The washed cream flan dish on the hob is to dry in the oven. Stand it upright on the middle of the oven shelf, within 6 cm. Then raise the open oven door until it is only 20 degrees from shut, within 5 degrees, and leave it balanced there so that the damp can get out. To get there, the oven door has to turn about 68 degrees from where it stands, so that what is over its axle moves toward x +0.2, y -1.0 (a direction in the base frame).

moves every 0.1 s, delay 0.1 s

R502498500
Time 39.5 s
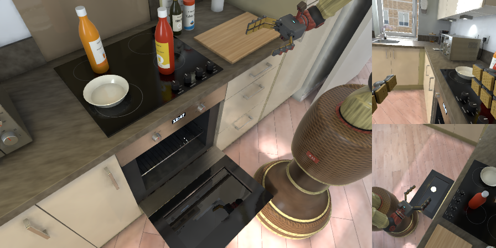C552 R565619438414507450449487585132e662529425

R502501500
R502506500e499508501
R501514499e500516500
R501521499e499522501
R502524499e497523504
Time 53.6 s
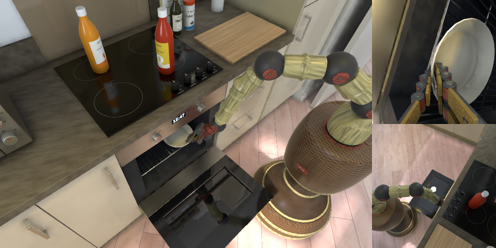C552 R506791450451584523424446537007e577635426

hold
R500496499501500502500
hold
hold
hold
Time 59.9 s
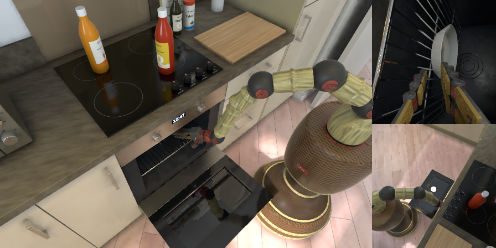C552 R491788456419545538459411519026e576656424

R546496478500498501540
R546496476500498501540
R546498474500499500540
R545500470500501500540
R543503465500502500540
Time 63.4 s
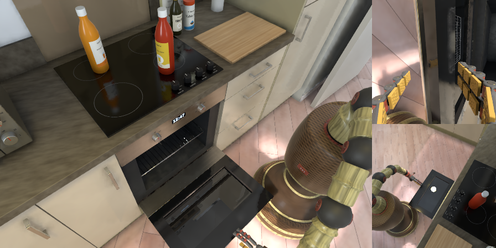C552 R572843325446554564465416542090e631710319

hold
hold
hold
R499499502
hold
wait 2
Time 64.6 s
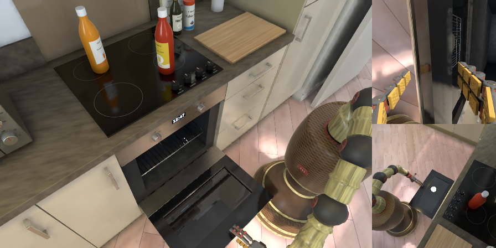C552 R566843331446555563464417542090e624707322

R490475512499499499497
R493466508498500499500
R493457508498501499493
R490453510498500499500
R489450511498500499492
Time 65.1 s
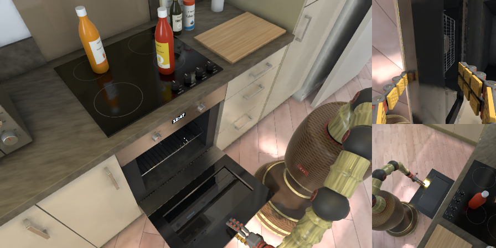C552 R563829335447560560460420545092e617684320

R487449513498501499500
R485449515499501499493
R482450518499501499500
R481450519499501500495
R479451521499501500500
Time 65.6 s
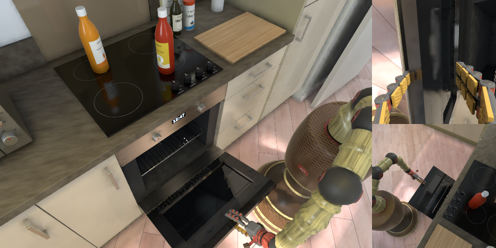C552 R559804340452568555455427551084e610653326

R478452523499500500496
R476453524499500500500
R475455525499501500497
R474456526499501500500
R475457526498500500496
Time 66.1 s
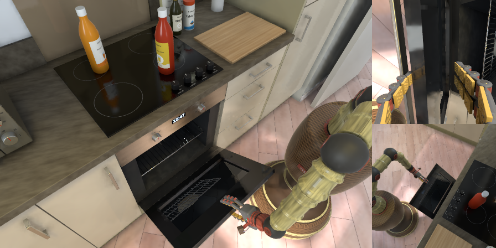C552 R551781350456574552451432555078e604629339

R474457528498500500500
R472459529498500499497
R471461530498500499500
R470463531498501499497
R470465533498501499500
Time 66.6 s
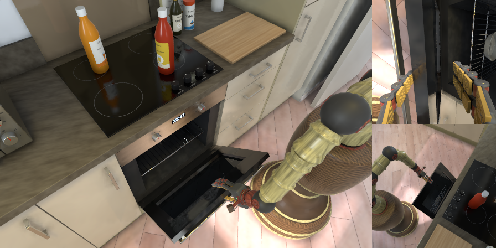C552 R540761363460579546448439559073e601609356

R468467534498500499500
R468469535498500499497
R467471536498500499495
R467473536498500499500
R467475536498500500500
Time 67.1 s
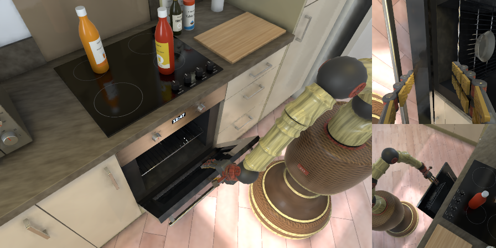C552 R526746379465584541444446563068e598596373

R468478535499500500500
R470482533499500500497
R476486527499500500500
R481490520499500500500
R489494512
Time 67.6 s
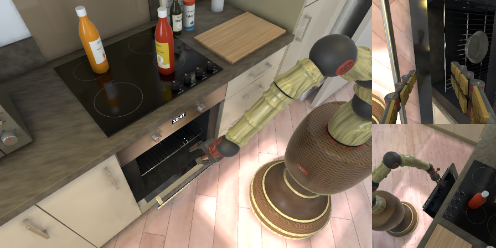C552 R514737392468587537443451566065e596593383

hold
hold
hold
R505491493501499502500
R512483485501497501540
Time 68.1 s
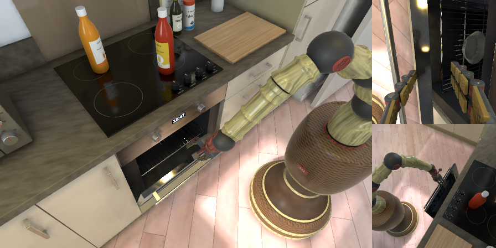C552 R511736395468587537443451566065e596591385

R519472479500496501500
R522465477500496501500
R522461476500495500500
R520463477500495499500
R516470482500497499500
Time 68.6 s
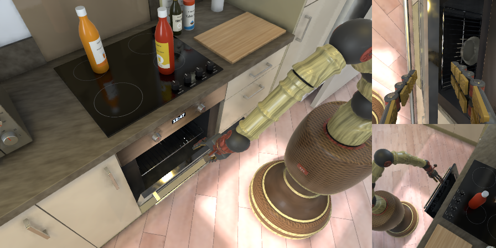C552 R521720384464587535438450561071e611578382

R512479487500498499500
R506488493
hold
R501499501500500500500
hold
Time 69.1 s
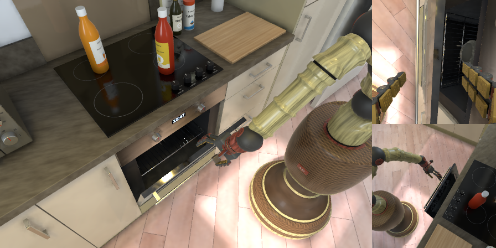C552 R524713379464587534436451559105e615575381

R501498500
hold
hold
hold
R502498500
hold
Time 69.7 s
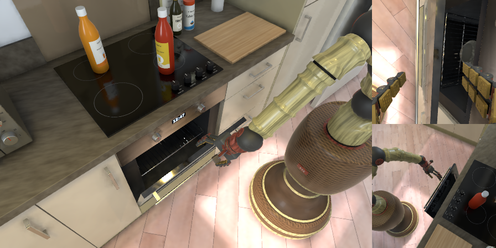C552 R525713379464587534436450559105e615575381

hold
hold
hold
hold
hold
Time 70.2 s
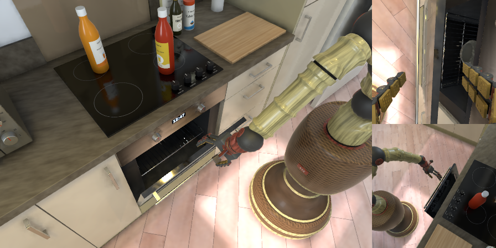C552 R525713379464587534436450559105e615575381

hold
hold
hold
hold
hold
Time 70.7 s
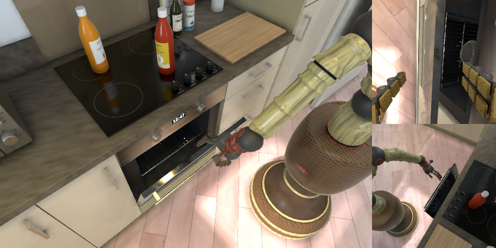C552 R525713379464587534436450559105e615575381

done
